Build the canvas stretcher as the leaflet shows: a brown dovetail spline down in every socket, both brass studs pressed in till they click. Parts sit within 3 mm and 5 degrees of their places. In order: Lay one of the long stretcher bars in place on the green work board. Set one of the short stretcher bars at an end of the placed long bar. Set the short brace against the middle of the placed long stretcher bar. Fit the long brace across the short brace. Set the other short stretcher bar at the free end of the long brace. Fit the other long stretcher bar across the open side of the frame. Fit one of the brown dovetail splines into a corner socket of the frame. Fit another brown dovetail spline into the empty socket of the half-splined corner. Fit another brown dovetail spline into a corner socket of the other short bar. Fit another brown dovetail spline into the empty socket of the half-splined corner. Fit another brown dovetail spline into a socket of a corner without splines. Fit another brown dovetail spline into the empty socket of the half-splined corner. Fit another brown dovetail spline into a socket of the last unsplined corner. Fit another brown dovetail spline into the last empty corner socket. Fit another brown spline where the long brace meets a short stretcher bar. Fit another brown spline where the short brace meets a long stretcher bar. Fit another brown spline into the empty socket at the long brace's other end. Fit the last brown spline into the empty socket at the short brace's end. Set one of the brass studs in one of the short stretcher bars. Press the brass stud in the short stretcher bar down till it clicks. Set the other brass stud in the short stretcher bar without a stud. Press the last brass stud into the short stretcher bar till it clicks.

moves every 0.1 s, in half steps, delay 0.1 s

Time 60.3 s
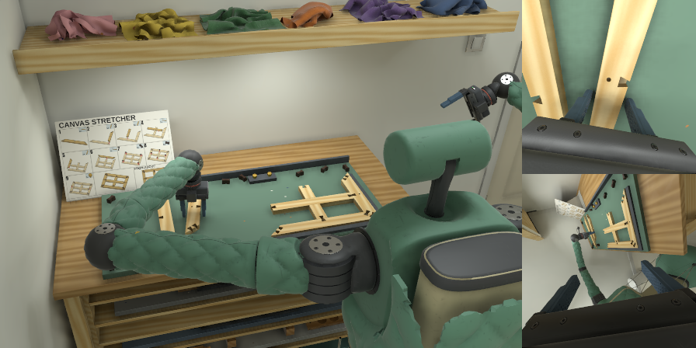C534 R666707644416550481551586503110e785712556 L448788613500600499600500506059e413720492

L500498498502500500474
hold
L500496498
hold
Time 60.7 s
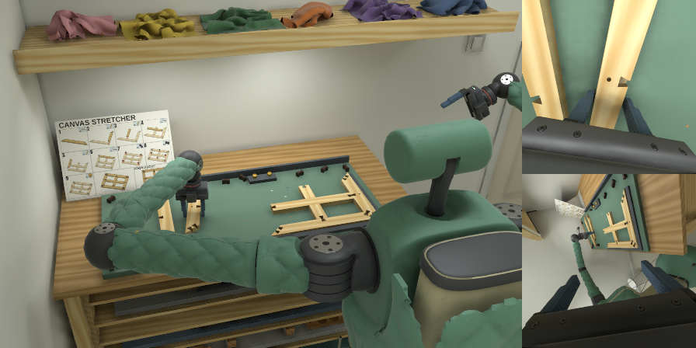C534 R666707644416550481551586503110e785712556 L448788613500600500600500506044e413720491

hold
hold
L500482498
L500456498
L516438498
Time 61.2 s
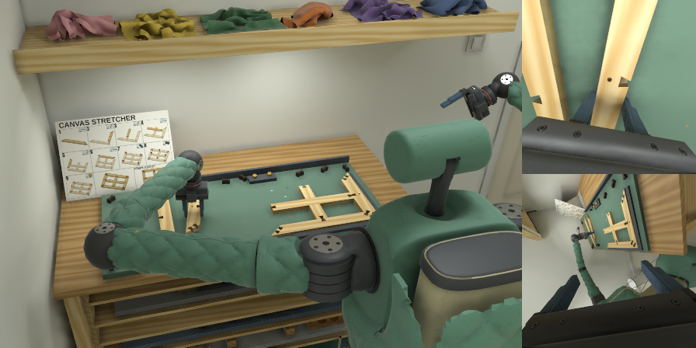C534 R666707644416550481551586503110e785712556 L448787613500600500600500506044e412719491

L546434496500496500500
L577448497500494500500e506484534
L598468496500492500500
L608486496500490500500
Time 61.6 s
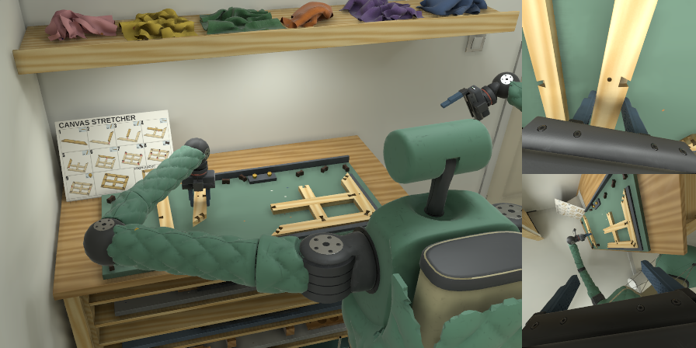C534 R666707644416550481551586503110e785713556 L459774612500600500600500509044e413716495

L608494496500490500500
L607498494500490500500
L607498494500490500500e519500563
L607498494500490498500
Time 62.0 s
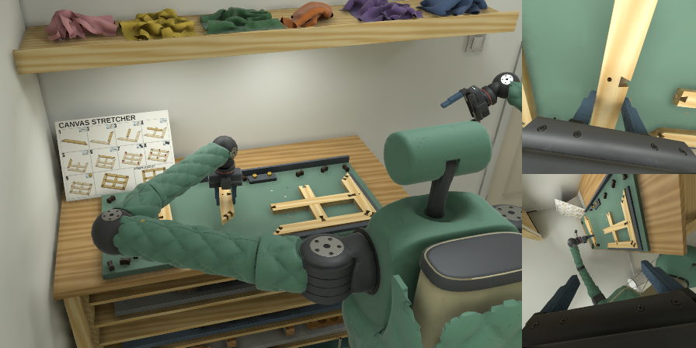C534 R666707644416550481551586503110e785713556 L480774612499600500599501516044e415717503

L607498494500490498500
L605506494500490498500
L598516496502492500500
L577528495502494500500e525516556
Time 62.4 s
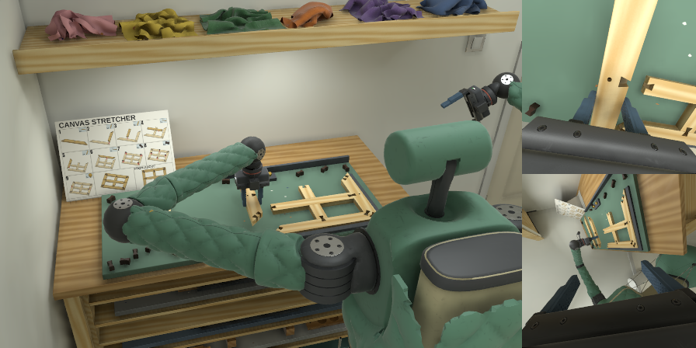C534 R666707644416550481551586503110e785712556 L502774611500600499597500524044e419717516

L544534496e519514539
L518528496
L503514497
hold
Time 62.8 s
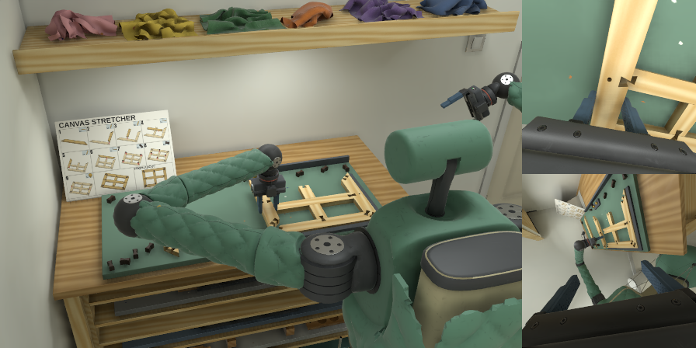C534 R666707644416550481551586503110e785712556 L514781611500600500597500526044e423720523

hold
hold
hold
hold
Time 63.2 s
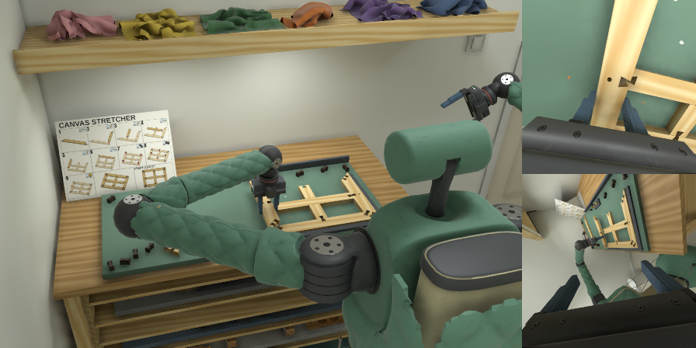C534 R666707644416550481551586503110e785712556 L514781611500600500597500526044e423720523

L495498497
hold
hold
hold
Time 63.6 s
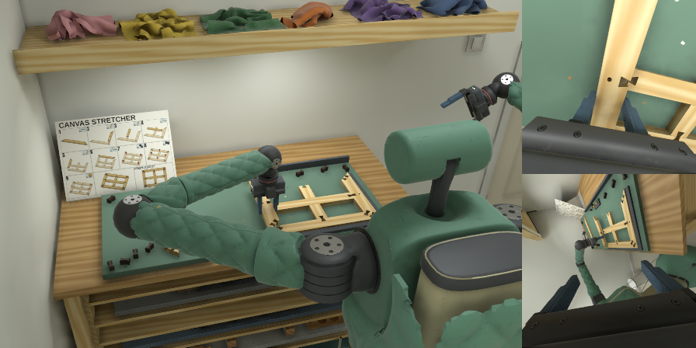C534 R666707644416550481551586503110e785712556 L513781611500600500597500526044e423720523

L500500498
L500504498
L500512498
L500520498
L500520498
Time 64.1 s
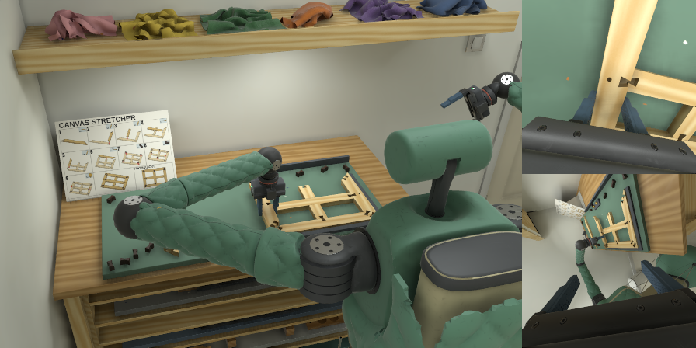C534 R666707644416550481551586503110e785712556 L513784611500600500597500526044e423721523

L500516498
L502512498
L502508498
L502502500
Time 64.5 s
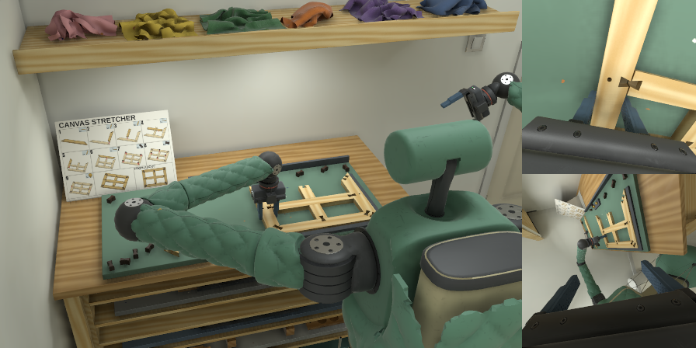C534 R666707644416550481551586503110e785712556 L514788611500600500597500526044e423723523

L502498500
L502498498
hold
hold
L500500498500500500510
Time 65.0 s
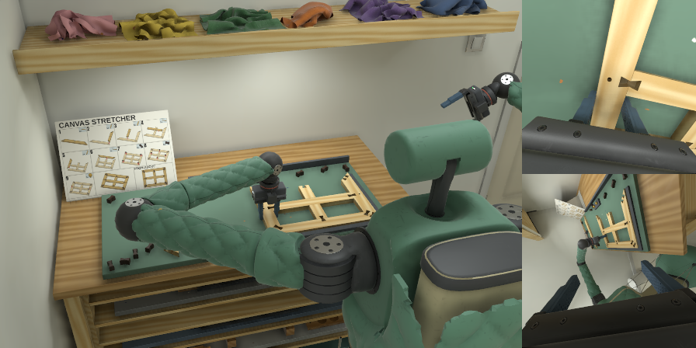C534 R666707644416550481551586503110e785712556 L514788611500600500597500526044e423723523

L500500498500500500509
hold
hold
L500482498
L500456498
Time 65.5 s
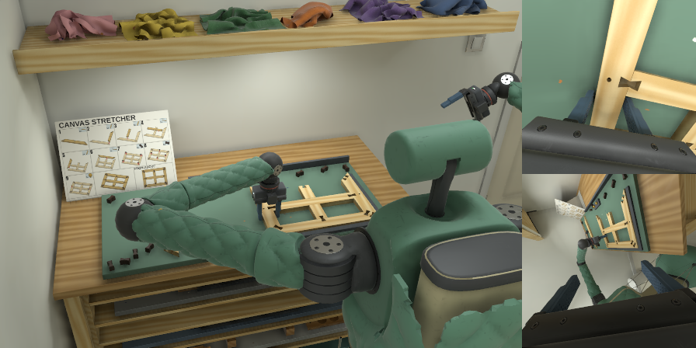C534 R666707644416550481551586503110e785712556 L514788611500600500597500526053e423723524

L485436495500500500506e498470498
L461430490
L436442488
L412464485
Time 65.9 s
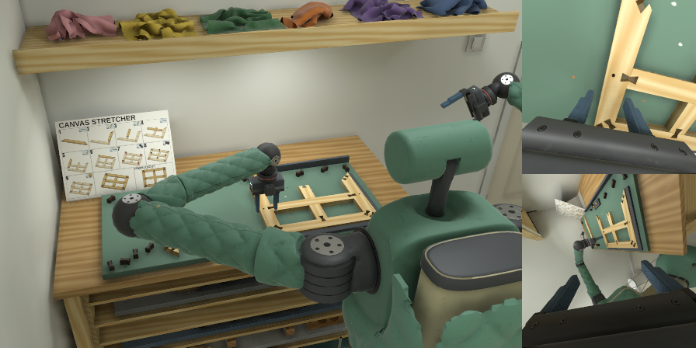C534 R666707644416550481551586503110e785712556 L511777610500600500597500526053e422718521

L398484482
L395494481
L393498481e481494437
L394498483
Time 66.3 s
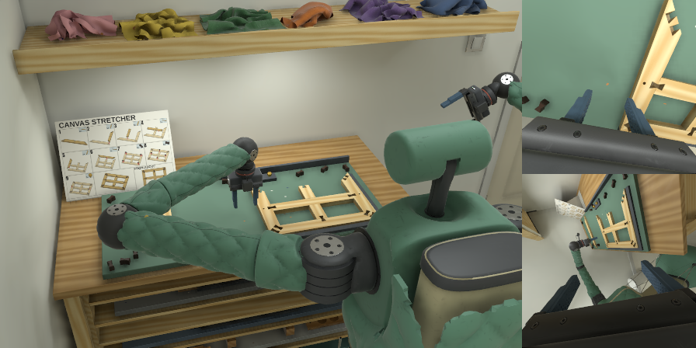C534 R666707644416550481551586503110e785712556 L491772607500600500597500526059e416717505

L394496483
L395500481
L393498481
L395498481
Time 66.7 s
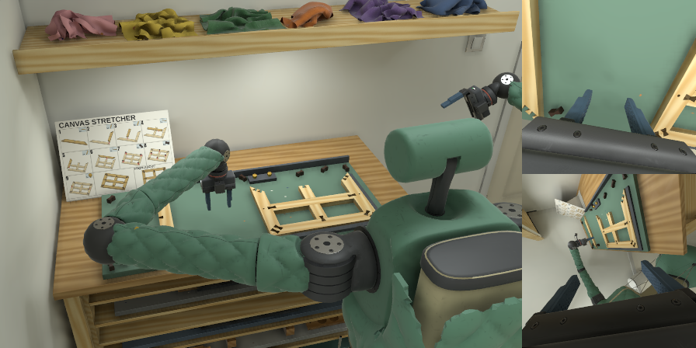C534 R666707644416550481551586503110e785711555 L469772604500600500597500526059e412716490

L393498481
L394498483
L394500483e495492468
L398502482
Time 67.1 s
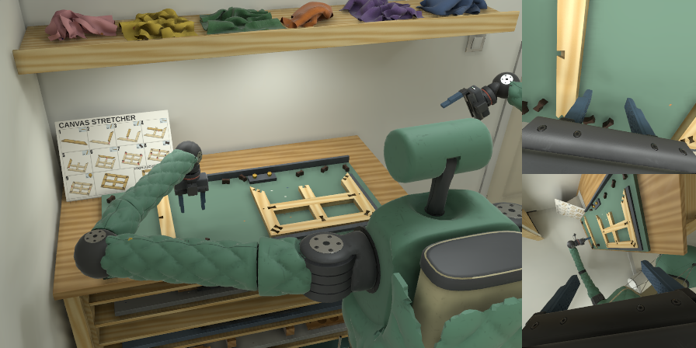C534 R666707644416550481551586503110e785711556 L446772601500600500597500526059e411716479

L414504485
L433510487
L461514492
L483506496
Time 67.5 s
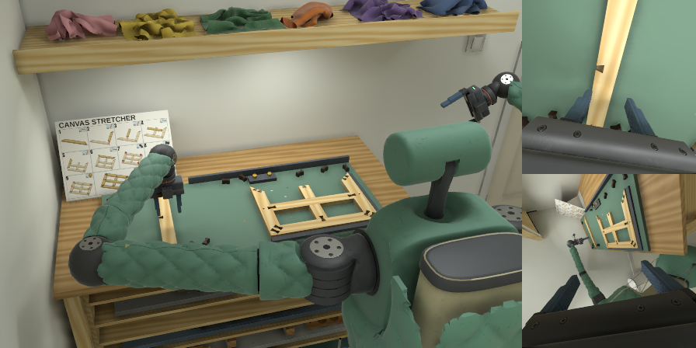C534 R666707644416550481551586503110e785713556 L428774598500600500597500526059e410715472

L498500498
hold
hold
hold
hold
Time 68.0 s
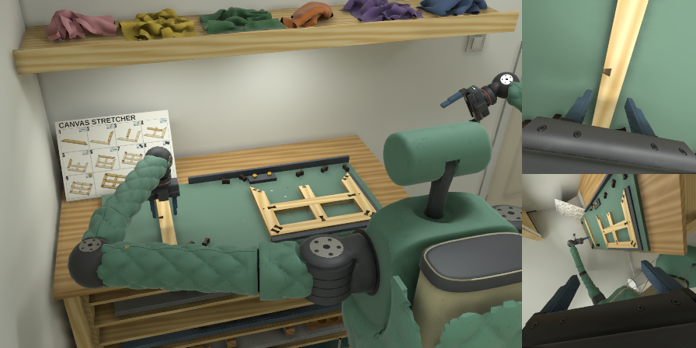C534 R666707644416550481551586503110e785713556 L426776597500600500597500526059e410715472

L504496499
hold
hold
hold
L502512498
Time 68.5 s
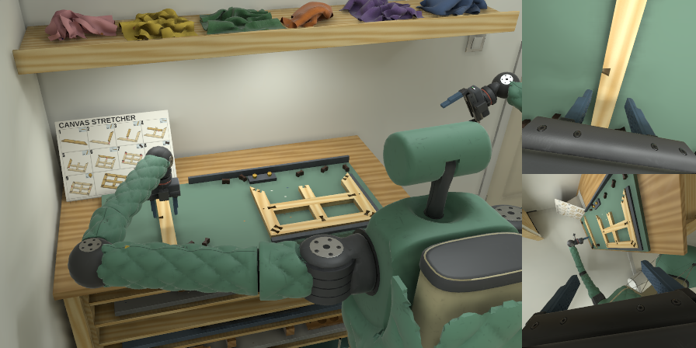C534 R666707644416550481551586503110e785713556 L426775597500600500597500526059e410715472

L500528498
L500540498
L500542498
L502538498
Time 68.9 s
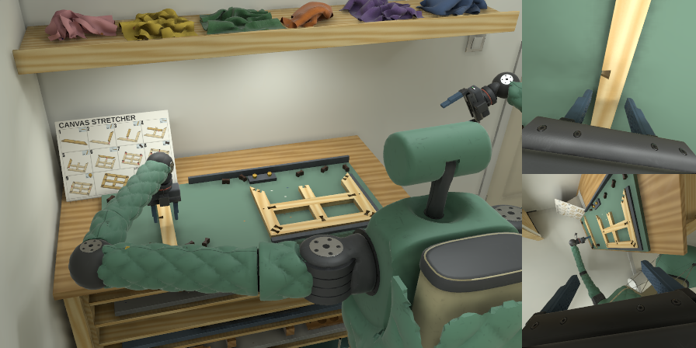C534 R666707644416550481551586503110e785713556 L426782597500600500597500526059e410717472

L502532498
L500516500
hold
hold
